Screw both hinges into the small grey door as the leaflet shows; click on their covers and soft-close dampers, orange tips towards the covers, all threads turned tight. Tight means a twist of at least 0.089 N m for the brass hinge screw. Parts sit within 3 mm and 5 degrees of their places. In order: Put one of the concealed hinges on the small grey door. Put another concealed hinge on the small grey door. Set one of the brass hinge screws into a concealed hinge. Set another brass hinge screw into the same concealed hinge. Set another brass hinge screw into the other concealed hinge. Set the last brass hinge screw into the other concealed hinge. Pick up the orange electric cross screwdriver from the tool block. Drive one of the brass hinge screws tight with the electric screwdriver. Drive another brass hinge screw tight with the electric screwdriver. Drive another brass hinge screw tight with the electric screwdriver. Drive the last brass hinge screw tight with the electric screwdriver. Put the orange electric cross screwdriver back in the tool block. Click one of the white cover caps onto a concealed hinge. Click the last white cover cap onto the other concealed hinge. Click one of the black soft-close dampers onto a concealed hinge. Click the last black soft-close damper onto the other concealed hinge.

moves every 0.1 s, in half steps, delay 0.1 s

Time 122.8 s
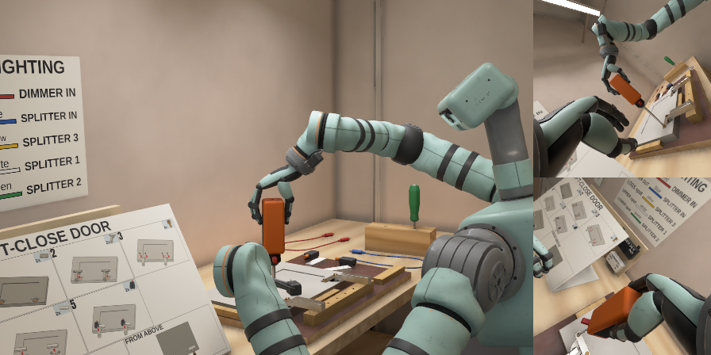C509 R500572558496600492403498524037t503513604i518560605m504565606e579540607 L491590520501577564500564423022t513478604i518444605m504443606e524623437

R503498498500474500500t513512499i499496499m500494498
R503498498500472500500t510511499i499496499
R504498499498472501500t508510499i500496499m500495499
R504498502498472501500
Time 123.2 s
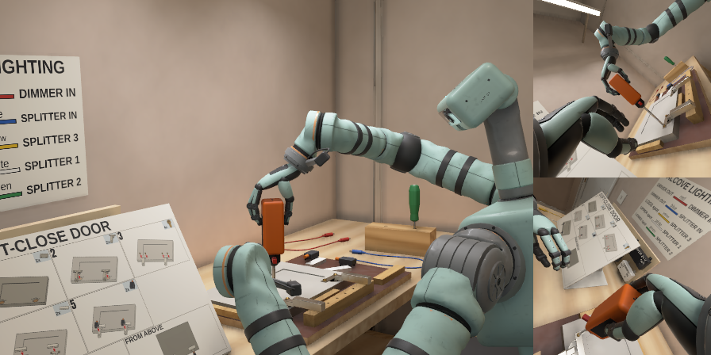C509 R500572558498600492400498499038t511512604i517562605m503564605e578547611 L491590520501577564500564423022t513478604i518444605m504443606e524623437

R504496502500472500500t504509499
R503496500500480500500
hold
Rt499508499m500497499
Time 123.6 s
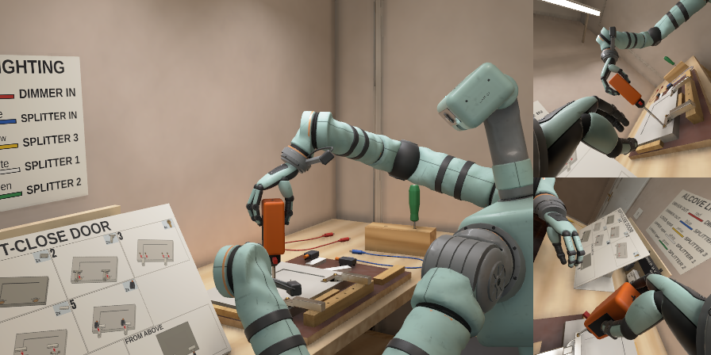C509 R500572558499600491402497481038t516512604i517563605m503562605e578550612 L491590520501577564500564423022t513478604i518444605m504443606e524623437

hold
Rt499509499
Rt499519497i500489498m501494499
Rt500531491i500481495m501490497
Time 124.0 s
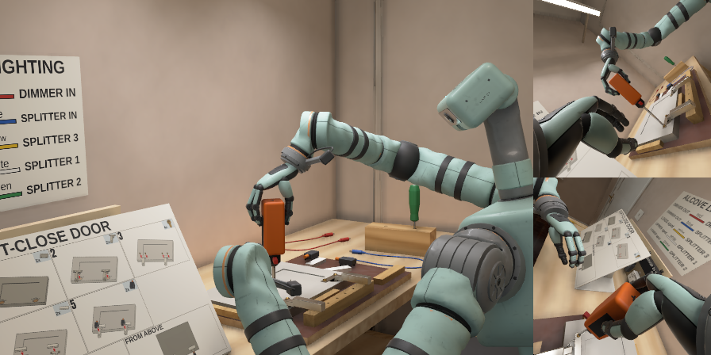C509 R500572558499600491402497481037t515513604i517563605m503562605e578550612 L491590520501577564500564423022t513478604i518444605m504443606e524623437

Rt501537487i500476493m501487496
hold
hold
hold
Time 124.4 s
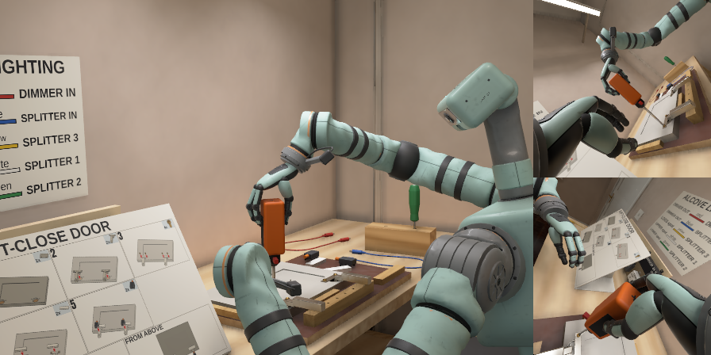C509 R500572558499600491402498481036t514514604i519562605m503563605e578550612 L491590520501577564500564423022t513478604i518444605m504443606e524623437

R504484499
R504468502
R511454512500502500500
R519448523500504500500
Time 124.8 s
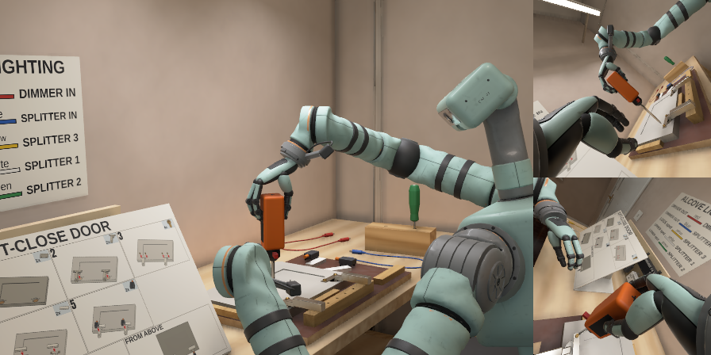C509 R500566559499600491402498482036t513514605i519562605m503563605e579547611 L491590520501577564500564423022t513478604i518444605m504443606e524623437

R534460549500508500500
R547478574500510500500
R555488593500514500500
R562492603500516500500
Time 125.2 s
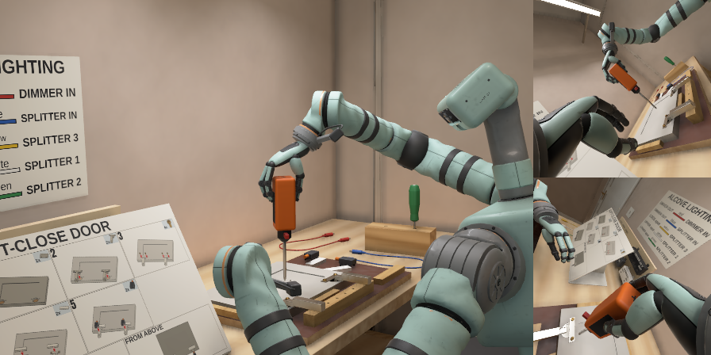C509 R509561574498600491401497490036t513514605i519562605m503563605e589545622 L491590520501577564500564423022t513478604i518444605m504443606e524623437

R567494607502518499500
R568494608500518497500
R570492610500518497500
R568494611502518499500
